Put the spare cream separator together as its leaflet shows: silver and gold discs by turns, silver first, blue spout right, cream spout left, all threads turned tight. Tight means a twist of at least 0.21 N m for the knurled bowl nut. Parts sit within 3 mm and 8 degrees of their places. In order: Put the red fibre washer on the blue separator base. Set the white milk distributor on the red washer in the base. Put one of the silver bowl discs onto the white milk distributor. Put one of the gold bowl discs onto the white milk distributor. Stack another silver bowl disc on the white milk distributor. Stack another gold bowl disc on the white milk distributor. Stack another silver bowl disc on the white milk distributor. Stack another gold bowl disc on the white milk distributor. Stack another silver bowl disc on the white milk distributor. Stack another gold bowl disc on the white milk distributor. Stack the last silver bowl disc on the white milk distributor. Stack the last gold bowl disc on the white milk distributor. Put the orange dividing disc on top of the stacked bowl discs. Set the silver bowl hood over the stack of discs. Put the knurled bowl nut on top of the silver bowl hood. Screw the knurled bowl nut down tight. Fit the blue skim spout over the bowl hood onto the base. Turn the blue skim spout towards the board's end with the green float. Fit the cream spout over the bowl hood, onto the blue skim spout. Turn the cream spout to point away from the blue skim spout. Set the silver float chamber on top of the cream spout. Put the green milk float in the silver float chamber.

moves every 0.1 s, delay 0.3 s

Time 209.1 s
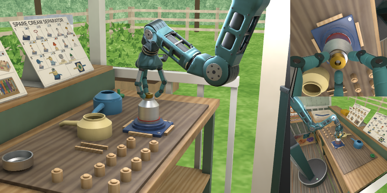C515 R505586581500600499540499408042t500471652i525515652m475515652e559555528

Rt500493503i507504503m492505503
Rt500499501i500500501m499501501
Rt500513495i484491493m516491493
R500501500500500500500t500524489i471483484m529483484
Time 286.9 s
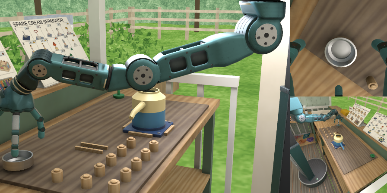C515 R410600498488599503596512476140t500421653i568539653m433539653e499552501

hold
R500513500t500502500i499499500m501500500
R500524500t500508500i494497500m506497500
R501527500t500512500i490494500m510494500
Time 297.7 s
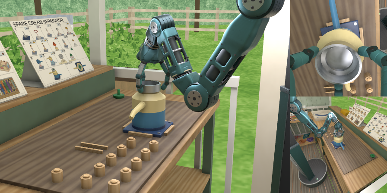C515 R505579581495599510544511411085t500449652i544525652m456525652e546577537

Rt500499500
hold
R500498500
R500489500501500501500
R499478498503500503500
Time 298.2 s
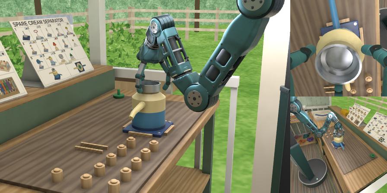C515 R505579581495599510544511411099t500442652i550529652m450529652e546577537

R493471488507496507500
R485470476510492511500
R479477464509489510500
R474486458506487507500
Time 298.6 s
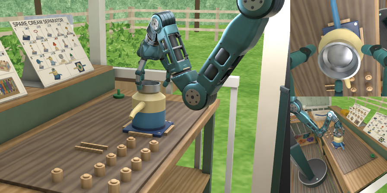C515 R505574581493599512544514411099t500442652i550529652m450529652e544576538

R471492456504485504500
R471496457503485503500
R471499456502485502500
R471500456501485502500
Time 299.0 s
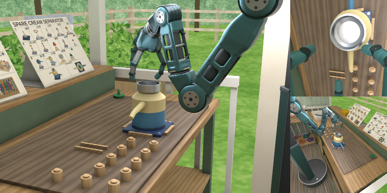C515 R496564567477595522554531421099t500442652i550529652m450529652e541576531

R471501456501485502500
R471503456501486501500
R471504456500486501500
R470504456500487501500
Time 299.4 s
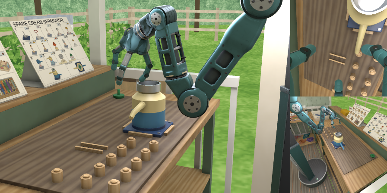C515 R484563548469593519569536437099t500442652i550529652m450529652e538577521

R470505457500487500500
R471506456501488499500
R471506456501489499500
R471506456500489499500
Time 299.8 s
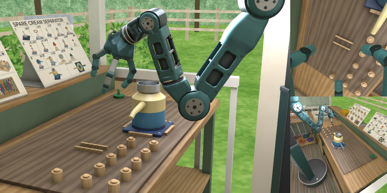C515 R471564528465593514580537452099t500442652i550529652m450529652e536576512

R471507457500489498500
R472507459501490497500
R477506466501493496500
R483505475500495495500
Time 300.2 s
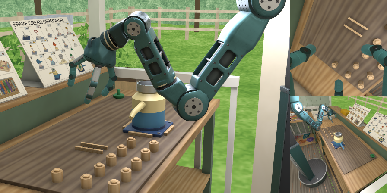C515 R459567509465593509587536467099t500442652i550529652m450529652e533573504

R491502487500497497500
hold
hold
hold
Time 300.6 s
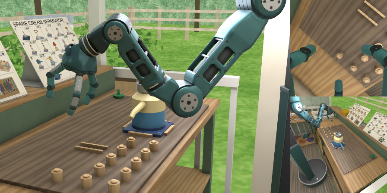C515 R449570493470595507593530478099t500442652i550529652m450529652e527568498

hold
hold
R499501500
hold
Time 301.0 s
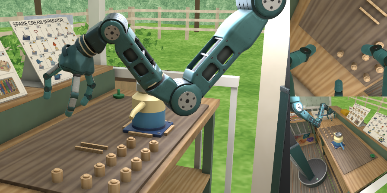C515 R449570492471595507593530479099t500442652i550529652m450529652e526567497

hold
hold
B498500502
B493500509
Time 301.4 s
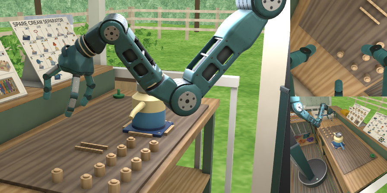C515 R449570492471595506593530479099t500442652i550529652m450529652e526568497

B485500520
R502499499 B476499532
B468499541
B461498549
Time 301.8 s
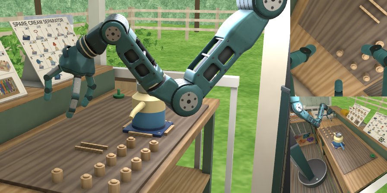C515 R450571490471596506594530481099t500442652i550529652m450529652e528568497

R502498500 B455498557
R501499500 B450497565
R501499500 B445496570
B442496574
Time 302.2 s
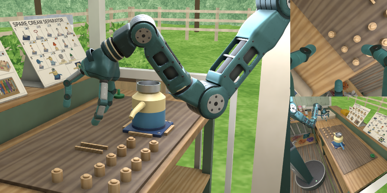C515 R470570474470595502595530493099t500442652i550529652m450529652e543567491

B440496575
B438495578
B437495580
B438495578
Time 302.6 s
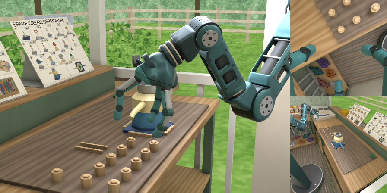C515 R505570452471595496594530514099t500442652i550529652m450529652e572567485

B440495575
B443496571
B447496566
B452497561
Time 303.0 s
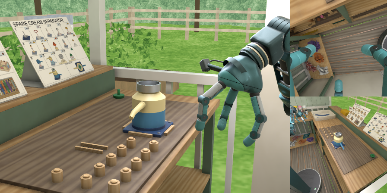C515 R550570439472595489588530536099t500442652i550529652m450529652e606567487

B458497553
R498501500 B464498544
B471498535
B479499525
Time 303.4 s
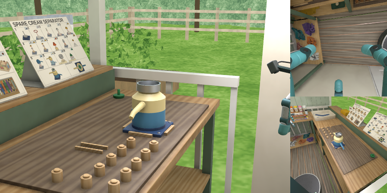C515 R588570436475595483579530553099t500442652i550529652m450529652e635567495

R498501499 B487499516
R497501499
B499499499
B500499492
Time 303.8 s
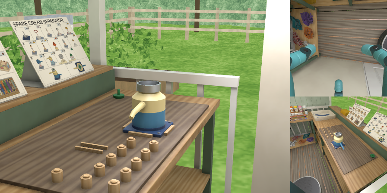C515 R606570438477595481574530560099t500442652i550529652m450529652e649568502

B500499484
B500499476
R499500502 B500499468
B500499461
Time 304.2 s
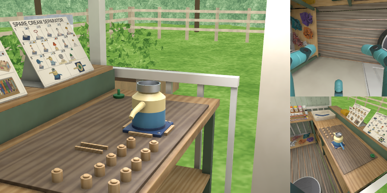C515 R604570440477595482575530559099t500442652i550529652m450529652e650567503

B500499454
B500499448
B500499442
R500499501 B500499437
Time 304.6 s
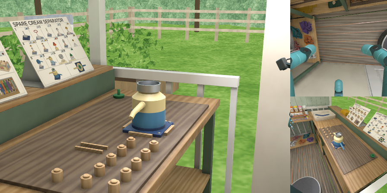C515 R591570449475595484580530551099t500442652i550529652m450529652e643568507

B499499432
B499499427
B500499423
B500499421
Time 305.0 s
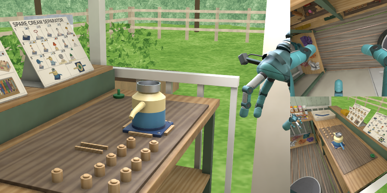C515 R573570464473595488587530538099t500442652i550529652m450529652e632568514

B499499420
B499499417
R500500501 B499499415
B499499416
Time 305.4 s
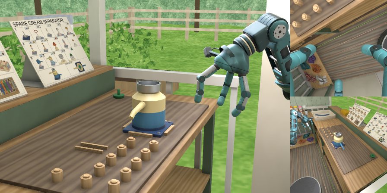C515 R548570495471595495594530515099t500442652i550529652m450529652e620567526

B499499416
B499499417
B499499419
B499499422
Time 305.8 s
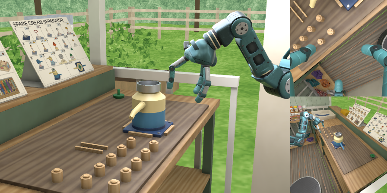C515 R533570531470595503595530491099t500442652i550529652m450529652e611567543

B499498425
B499498429
B499498433
B499498439
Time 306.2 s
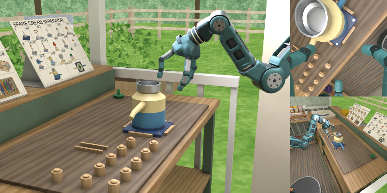C515 R528570568472595510590530468099t500442652i550529652m450529652e606568561

R500499499 B498498444
B498498450
B499498455
R500500499 B499498461
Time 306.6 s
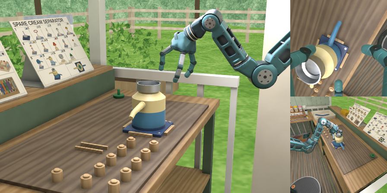C515 R530570598474595515582530451099t500442652i550529652m450529652e605568576

B499498470
B499498477
R500500499 B499498484
R500500498 B499498492
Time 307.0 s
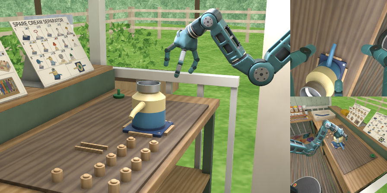C515 R535570617477595518575530441099t500442652i550529652m450529652e607567586

B502498495
B512498490
B526497482
B539497479
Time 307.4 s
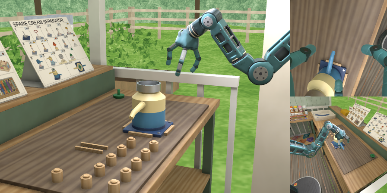C515 R537570622477595519572530438099t500442652i550529652m450529652e608567590

R495504504499500499500 B549498477
B557498471
R499500501 B562498464
B562498461
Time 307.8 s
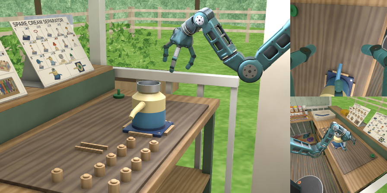C515 R531570640479595521566530432099t500442652i550529652m450529652e600568599

B558498462
B552499466
B543499473
B531500481
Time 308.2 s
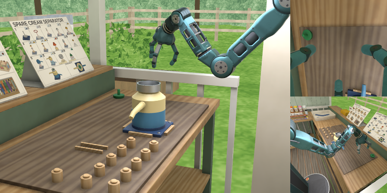C515 R516570670482596524557529423099t500442652i550529652m450529652e580567620

B518500490
R502498496
hold
hold
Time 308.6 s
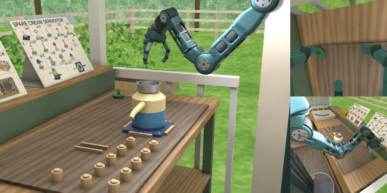C515 R509571691485596524551529419099t500442652i550529652m450529652e568567638

R501499500
hold
hold
hold
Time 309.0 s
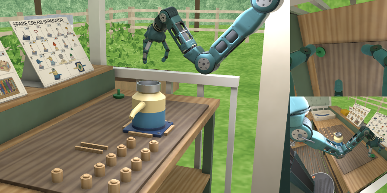C515 R509570689484596525551530419099t500442652i550529652m450529652e567567638

hold
hold
hold
R487511503499498500500t500505500i496498500m504498500
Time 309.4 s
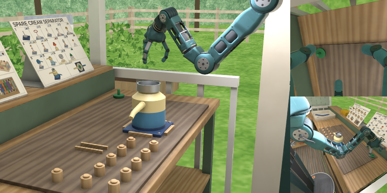C515 R509570691484596525550529419099t500442652i550529652m450529652e567567638

R474522505499495499500t500510500i491495500m509495500
R464529506499494499500t500512500i489494500m511494500
R459532506499493500500t500511500i489494500m511494500
R456535507499493500500t500511500i490494500m510494500
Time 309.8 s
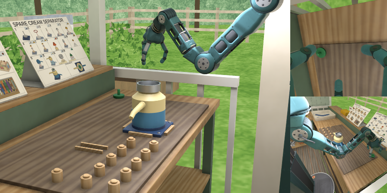C515 R505573691484596524552528420096t500444653i549528652m451528652e567567639

R456535507499493500500t500512500i490494500m510494500
R457535507499493500500t500512500i490494500m510494500
R459533507499494500500t500512500i490494500m510494500
R465528506500495500500t500512500i490494500m510494500
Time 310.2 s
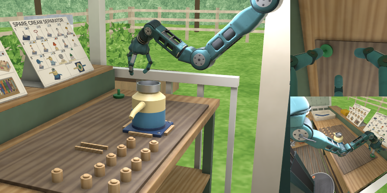C515 R488587693484597520561526425067t500458653i536521652m464521652e562563639

R472522504500496500500t500505500
R484513502500497501500t500504499i495497499m505497499
Rt500502500i499499500m501499500
R500500501t500501500m501500500
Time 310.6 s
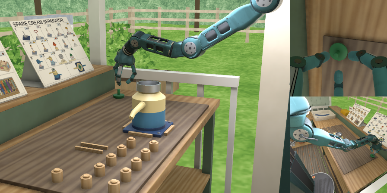C515 R472601695484597517567524430039t500473653i525514652m475514653e553552643

Rt500503499i496498499m504497499
Rt500502500i499499500m501499500
R499501500i498499499m502499499
R499511501t500500501i500500501m500500501
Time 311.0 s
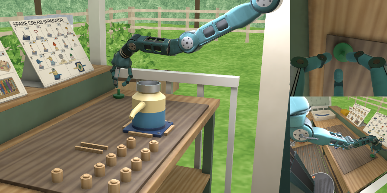C515 R469603696483597517568524431034t500475652i522513652m478513652e549546644

R500521501t500501500i498499500m502499500
R501522501t500505498i494496498m506496498
R500516501t500501500i499500500m501500500
R500508500
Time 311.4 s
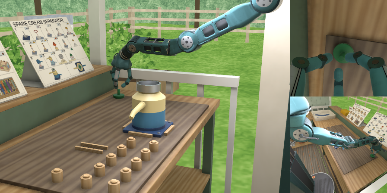C515 R469606696483597517568524431030t500477653i520512652m480512652e549545644

hold
hold
Rt500499500
Rt500502500i499499500m501499500
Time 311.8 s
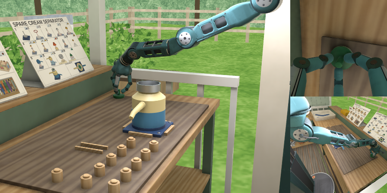C515 R469612696483597517568524431026t500479652i519511652m482510652e547542645

Rt500505500i496498500m504498500
hold
Rt500505500i496498500m504498500
Rt500505500i496498500m504498500
Rt500505500i496498500m504498500
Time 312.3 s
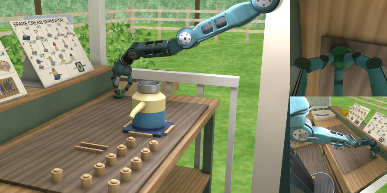C515 R469612696483597517568524431022t500481652i517510652m483510652e547542645

Rt500505500i496498500m504498500
Rt500501500i496498500m504498500
Rt500502499i499499499m501499499
Rt500504497i496497497m504498497
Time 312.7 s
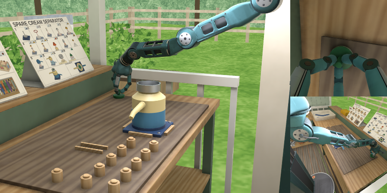C515 R469612696483597517568524431013t500487653i514508652m487507652e547542645

R500499500
R500490500t500504498m504498498
R501478497t500503499
R504470488
R507468477500498499500
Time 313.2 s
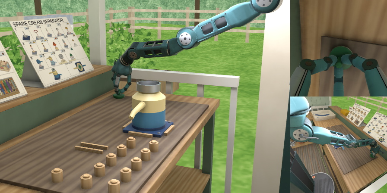C515 R469612696483597517568524431010t500488652i513507652m488507652e548542645

R509469468500497499500
R510470462500497500500
R512473458500496500500
R513476456500496499500
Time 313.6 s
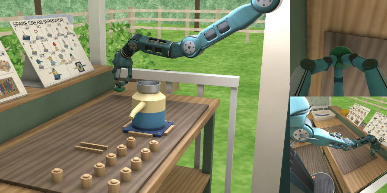C515 R471600691483597517569524432011t500488652i513507652m488507652e552552641

R513478454499496499500
R513479453499495500500
R513480453500495500500
R513482453500495499500
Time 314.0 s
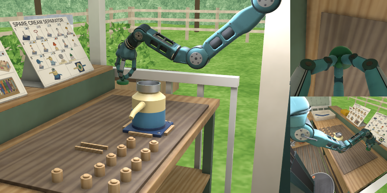C515 R476589674482597516573525436011t500488652i513507652m488507652e557562632

R513483453500494499500
R513483453500493499500
R513484453499493500500
R513485452499493500500
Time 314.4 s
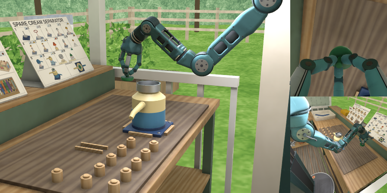C515 R483580654480597515577525441011t500488652i513507652m488507652e560567623

R513485451500492499500
R513486451500492499500
R514487452500492499500
R514488452499491500500
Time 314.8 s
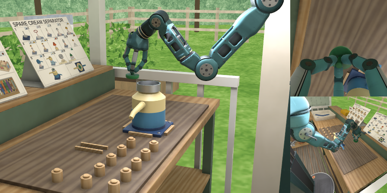C515 R489573633479597513583525450011t500488652i513507652m488507652e562569614

R514489451499491500500
R514490451500490499500
R514491452500490499500
R514493452499490500500
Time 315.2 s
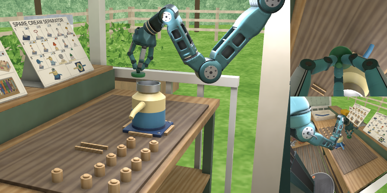C515 R495567612477597510589525461011t500488652i513507652m488507652e562569604

R512498458499491500500
R510503468500493500500
R506504481500496500500
R502502493
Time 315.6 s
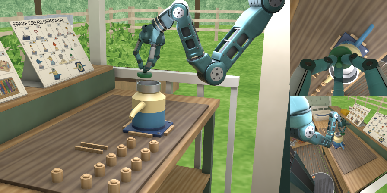C515 R502564591476597507593524474011t500488652i513507652m488507652e564569593

R500501499499500499500
hold
hold
R500507500
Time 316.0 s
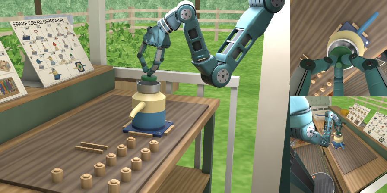C515 R505565581476597505595525481011t500488652i513507652m488507652e567570589

R500517500
R500521500500499500500
R500518501
R500513501
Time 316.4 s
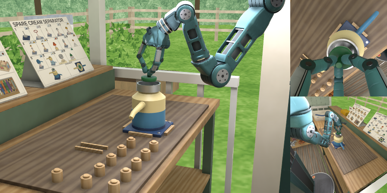C515 R505565581477597505595524480011t500488652i513507652m488507652e567570589

R500510500
R500507500
hold
R500500500
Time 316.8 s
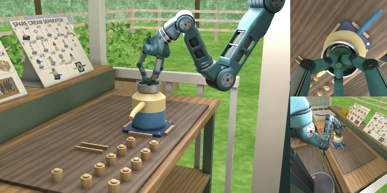C515 R505574582477597504595524481011t500488652i513507652m488507652e572574592

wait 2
Rt500501499i498499499m502499499
Rt500499500i501500500m499500500
hold
Rt500498500i501501500m498501500
Rt500498500i502501500m498501500
Rt500496500i503502500m497502500
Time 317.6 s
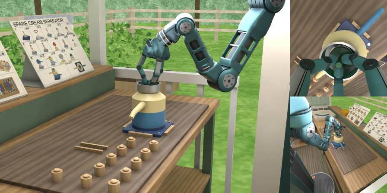C515 R505575581477597504595524481013t500486652i514508652m487507652e573575592

Rt500496500
Rt500496500i501501500
Rt500498500
Rm499501500
R500492500
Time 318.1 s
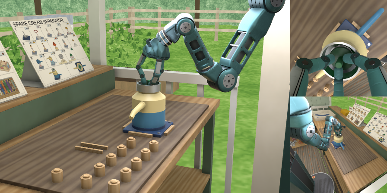C515 R505575581477597504595524481020t500482652i517510652m485509652e573575592

R500480500
R499468500
R498461501
R494457503
R490457505
